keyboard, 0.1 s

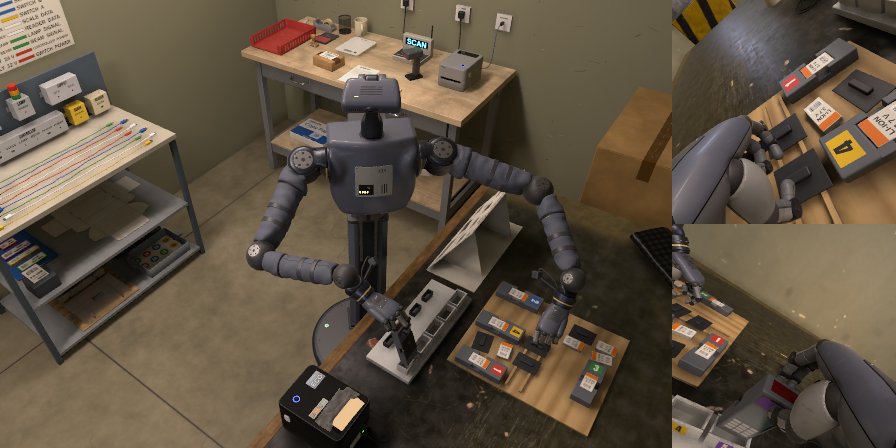R 135 1315 1033, 37 92 -16, 70 -38 -60, 21, tips 15 28 124, 24 64 125, 6 64 125, -10 43 56, -22 42 51. L 579 1458 1087, -4 100 3, 60 0 80, 14, tips 17 -27 107, 17 -68 108, 6 -43 74, -10 -40 66, -21 -39 59. Base. Camera 2362, -3 66 75, 100 4 0

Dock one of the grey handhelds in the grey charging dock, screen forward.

R> a1 f3 x14
